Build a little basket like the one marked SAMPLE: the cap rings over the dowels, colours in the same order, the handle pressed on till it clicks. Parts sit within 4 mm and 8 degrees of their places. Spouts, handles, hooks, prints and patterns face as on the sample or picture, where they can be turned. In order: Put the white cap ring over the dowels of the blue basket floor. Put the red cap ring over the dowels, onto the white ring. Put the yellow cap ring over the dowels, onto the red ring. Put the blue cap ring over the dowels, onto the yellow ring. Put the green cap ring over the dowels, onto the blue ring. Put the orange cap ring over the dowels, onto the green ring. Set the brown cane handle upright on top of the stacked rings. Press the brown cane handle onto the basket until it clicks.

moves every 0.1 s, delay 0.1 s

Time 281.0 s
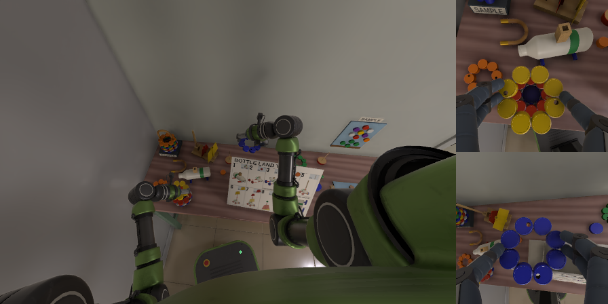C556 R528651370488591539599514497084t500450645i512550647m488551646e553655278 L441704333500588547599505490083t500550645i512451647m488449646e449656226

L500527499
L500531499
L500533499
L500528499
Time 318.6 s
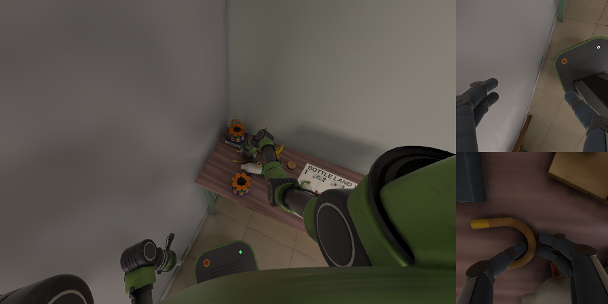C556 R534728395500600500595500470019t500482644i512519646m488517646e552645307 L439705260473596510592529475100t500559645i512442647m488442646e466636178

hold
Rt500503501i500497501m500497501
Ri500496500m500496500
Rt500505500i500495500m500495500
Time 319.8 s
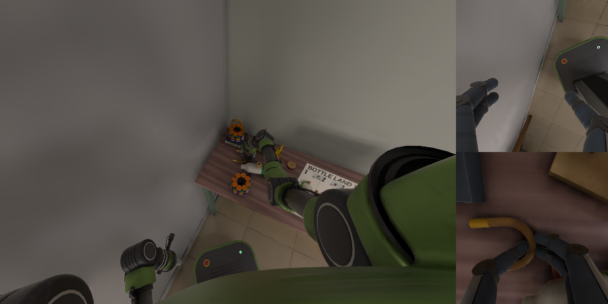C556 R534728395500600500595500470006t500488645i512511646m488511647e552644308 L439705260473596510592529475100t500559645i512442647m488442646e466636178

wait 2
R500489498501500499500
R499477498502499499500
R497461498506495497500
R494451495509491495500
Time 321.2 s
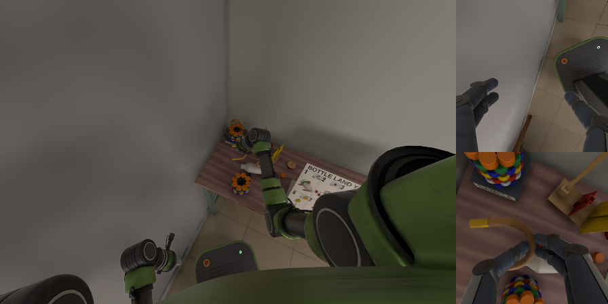C556 R528698386518592534598481502006t500488645i512511646m488511647e550654283 L439705260473596510592529475100t500559645i512442647m488442646e466636178

R492474478512485484500
R492476478511486484500
R492478478511486483500
R492479479511487483500
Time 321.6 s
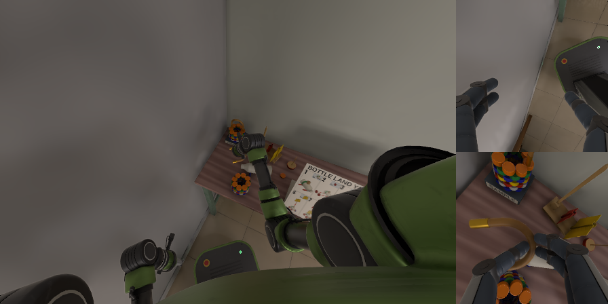C556 R526690380526583549592463514006t500488645i512511646m488511647e550655274 L439705260473596510592529475100t500559645i512442647m488442646e466636178

R492481479510488482500
R492482479510488481500
R492484479510489480500
R493486479509489480500
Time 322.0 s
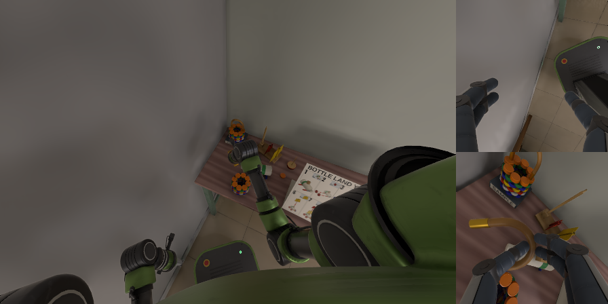C556 R523684374535570562580443520006t500488645i512511646m488511647e552656266 L439705260473596510592529475100t500559645i512442647m488442646e466636178

R493488480509490480500
R494491480509491480500
R494494480509492479500
R494496481509493478500
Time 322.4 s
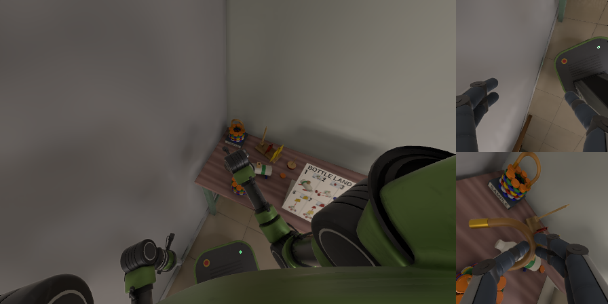C556 R521680368542554573562424521006t500488645i512511646m488511647e555656260 L439705260473596510592529475100t500559645i512442647m488442646e466636178

R494498481509493478500
R494499482509494478500
R495501482508495478500
R495502482508496478500
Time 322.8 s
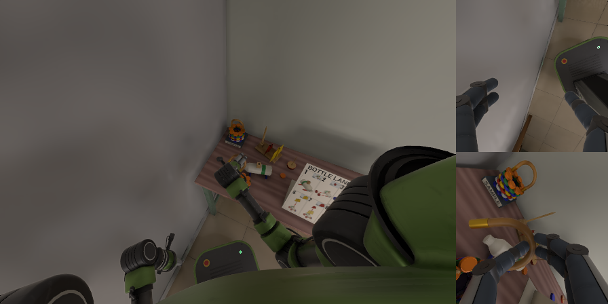C556 R520679362547536581540410516006t500488645i512511646m488511647e558656257 L439705260473596510592529475100t500559645i512442647m488442646e466636178

R495504482508496477500
R495506483509497477500
R495507484509497478500
R496507485508498479500
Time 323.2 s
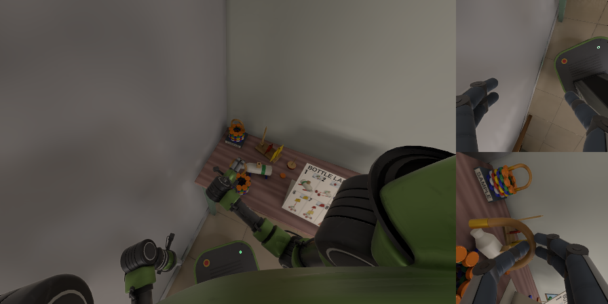C556 R518680357551515585515402508006t500488645i512511646m488511647e560656257 L439705260473596511592529475100t500559645i512442647m488442646e466636178

R496505487507499483500
R497504490505500487500
R498502494
hold
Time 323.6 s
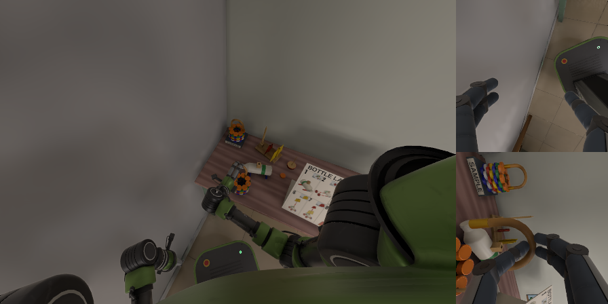C556 R517682353551501586499400502006t500488645i512511646m488511647e560656258 L439705260473596511592529475100t500559645i512442647m488442646e466636178

hold
R500500499500500499500
hold
hold
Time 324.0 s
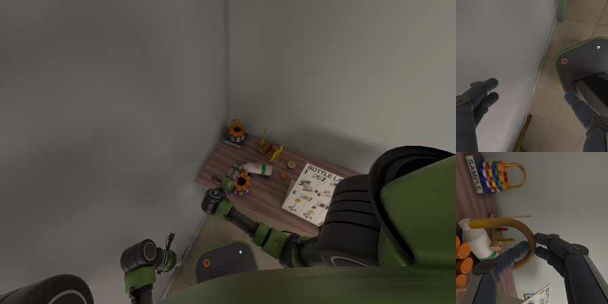C556 R517682353551500586498400502006t500488645i512511646m488511647e560656258 L439705260473596511592529475100t500559645i512442647m488442646e466636178

R500499500
R502502497501500500500
R505506490
R508510484502501499500
R508512482502501499500
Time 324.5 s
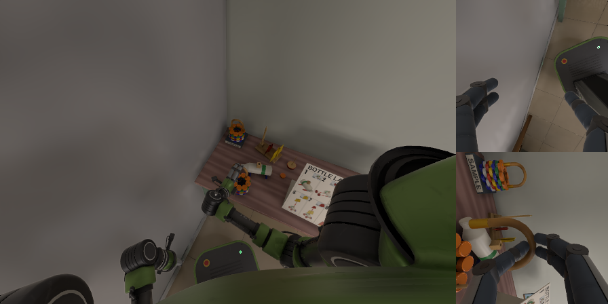C556 R518683351552499586497400501006t500488645i512511646m488511647e562656258 L439705260473596510592529475100t500559645i512442647m488442646e466636178

R507513485502501499500
R505513489
R503511494t500508496m500491496
hold
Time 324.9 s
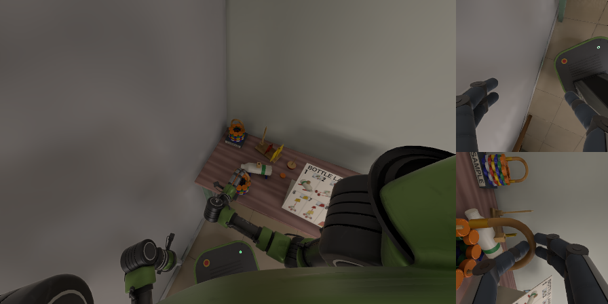C556 R520687347552497585496400499006t500488645i512511646m488511647e564656257 L439705261473596511592529475100t500559645i512442647m488442646e466636178

R501503499
hold
hold
hold
hold
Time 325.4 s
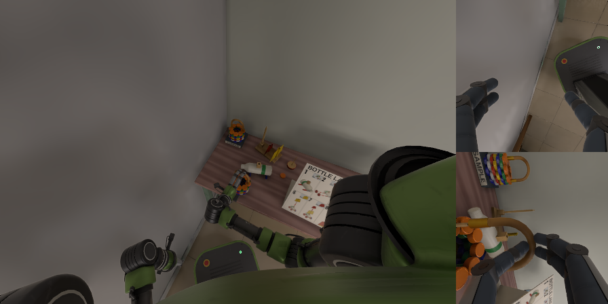C556 R520688346552497585496400499006t500487645i512511646m488510646e564656257 L439705260473596511592529475100t500559645i512442647m488442646e466636178

R500502499500500499500
R500504499
R500506499
R500507500
R500508500
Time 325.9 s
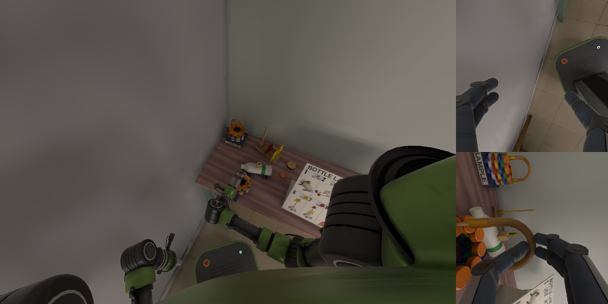C556 R520690346552497585495400499006t500487645i512511646m488510646e563656257 L439705260473596511592529475100t500559645i512442647m488442646e466636178

R500508500
R500508499
R500507499
R500507499
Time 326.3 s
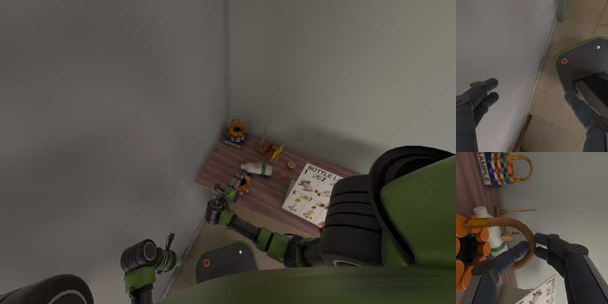C556 R520692346552497585495400499006t500487645i512511646m488510646e563656257 L439705260473596511592529475100t500559645i512442647m488442646e466636178

R500506500
R500504500
hold
R500499500
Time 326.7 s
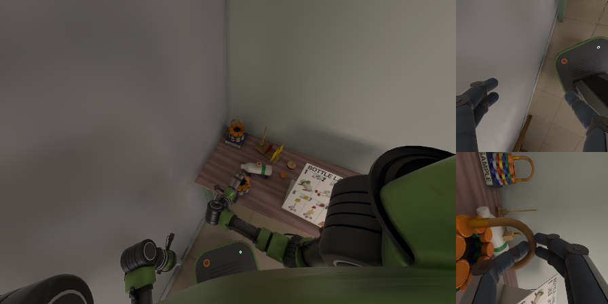C556 R520694346552496585495400499006t500488644i512512647m488511646e562656258 L439705261473596511592529475100t500559645i512442647m488442646e466636179

Rt500507498i500491496
R501499500
hold
hold
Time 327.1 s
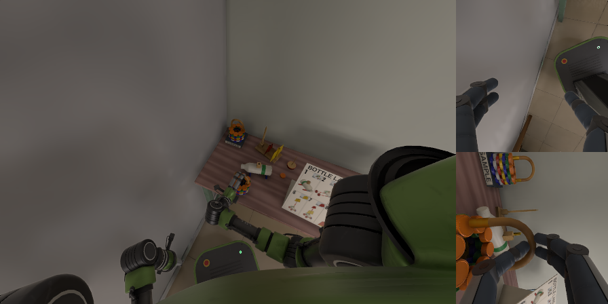C556 R520693346552497585495400499006t500488645i512511646m488511646e563656257 L439705260473596511592529475100t500559645i512442647m488442646e466636178

hold
Rt500504499i500496499m500496499
Rt500501500i500501500m500501500
Rt500499500i500502500m500502500
Rt500497500i500503500m500503500
R500500500t500496500i500504500m500504500
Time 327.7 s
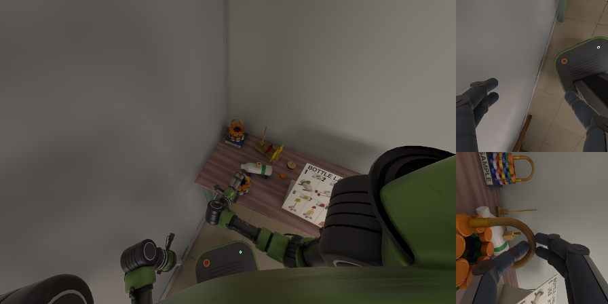C556 R520693346552497585495400499009t500487645i512513646m488512647e563656257 L439705260473596511592529475100t500559645i512442647m488442646e466636178

Rt500492500i500508500m500508500
Rt500484500i500515500m500516500
Rt500478500i500521500m500522500
hold
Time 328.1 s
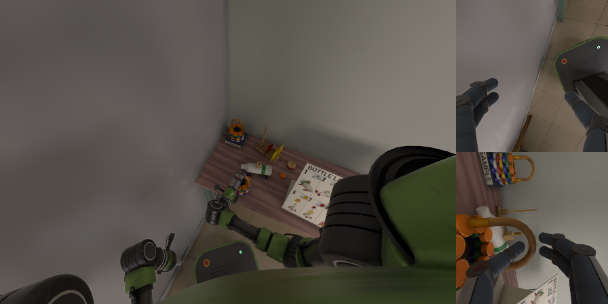C556 R520693346552497585495400499033t500474645i512524647m488524647e563656258 L439705260473596511592529475100t500559645i512442647m488442646e466636178

Rt500491500
hold
Ri500502500
hold
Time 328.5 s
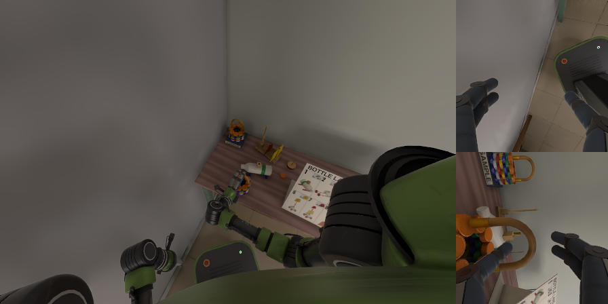C556 R520693346552497585495400499059t500461645i512538646m488538647e563656258 L439705260473596511592529475100t500559645i512442647m488442646e466636178

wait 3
R497500494
R491499484
R486498477499500503500t500491500i500508500m500508500
R485497476498500509500t500483500i500517500m500517500
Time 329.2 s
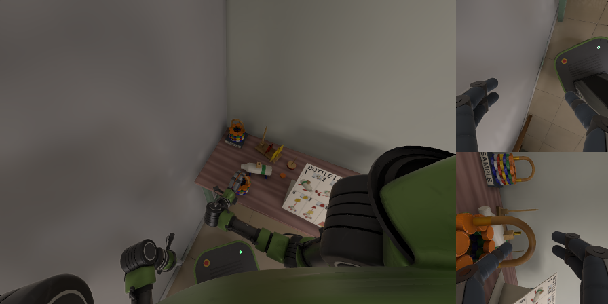C556 R518693342552497585496400499063t500459646i512539647m488539647e563656258 L439705260473596511592529475100t500559645i512442647m488442646e466636178

R489496482497500516500t500477500i500523500m500523500
R495496491495501520500t500476500i500526500m500526500
R500495498494502523500t500483500i500520499m500520499
R502494503494503524500t500490500i500511499
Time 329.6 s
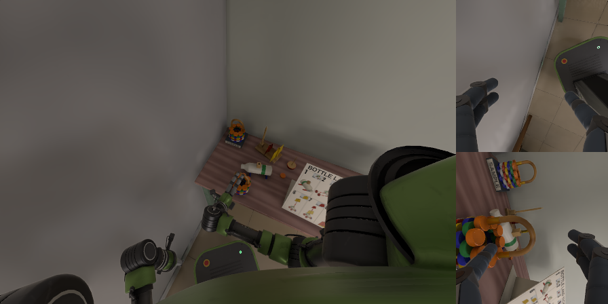C556 R515692338552511585515401504121t500431646i512569647m488569647e566655257 L439705261473596511592529475100t500559645i512442647m488442646e466636178

R503494504494504524500t500495500
R502494505494504524500
R502494504494505524500
R502494504494505523500
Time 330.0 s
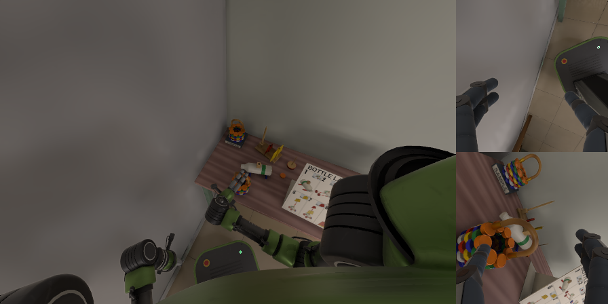C556 R516691339550531581541409509126t500426646i512573646m488573646e570654253 L439705260473596511592529475100t500559645i512442647m488442646e466636178

R503494505494506523500
R503494505494507523500
R503494505494508522500
R503494505493509522500
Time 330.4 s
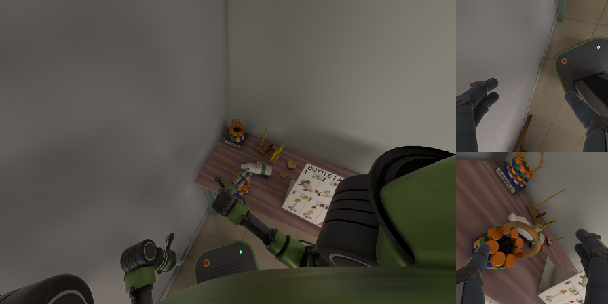C556 R516690341546549574564424511126t500426646i512573646m488573646e571654250 L439705260473596511592529475100t500559645i512442647m488442646e466636178

R503495505493510521500
R503495505493511521500
R502495505492511521500
R503494506492512521500
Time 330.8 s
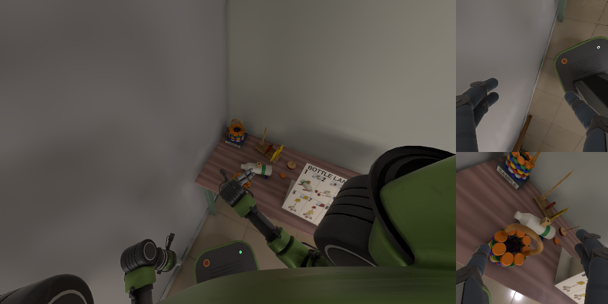C556 R517688342540565564581442508126t500426646i512573646m488573646e569654247 L439705260473596511592529475100t500559645i512442647m488442646e466636178

R503494506492512520500
R503494506492513519500
R503495506491513518500
R503495506490514518500
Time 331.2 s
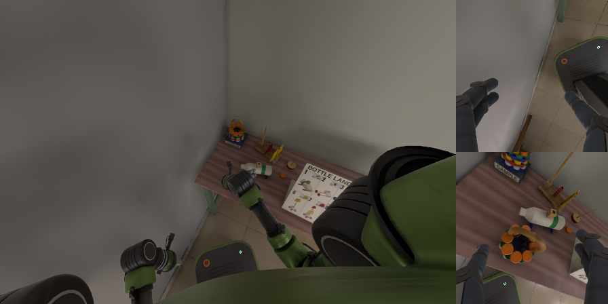C556 R518687344532579552592462500126t500426646i512573646m488573646e565654246 L439705260473596511592529475100t500559645i512442647m488442646e466636178

R503496505490514517500
R503496505490515517500
R503496506490516516500
R504496506489516516500
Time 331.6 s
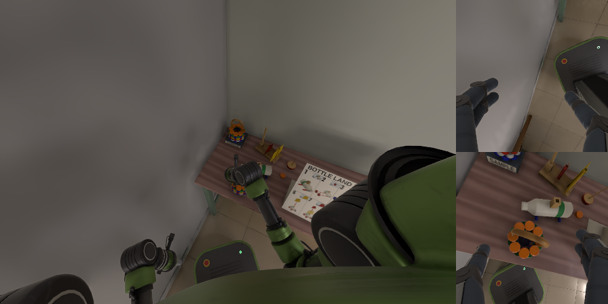C556 R519686345524589538597479488126t500426646i512573646m488573646e561655248 L439705260473596511592529475100t500559645i512442647m488442646e466636178

R504496506488516515500
R504496506488517514500
R503497505488517513500
R503497506487517512500
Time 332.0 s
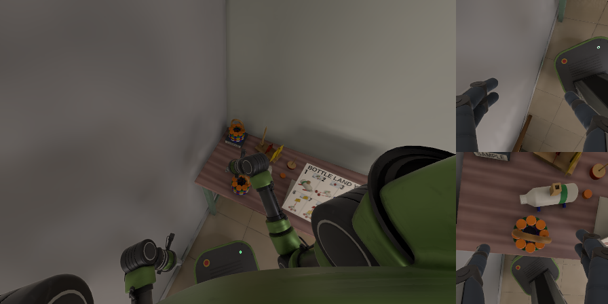C556 R519685347515596524596491474126t500426646i512573646m488573646e558655251 L439705260473596511592529475100t500559645i512442647m488442646e466636178

R503498505487517512500
R503499506487517511500
R503501505488515509500
R503501504490512507500
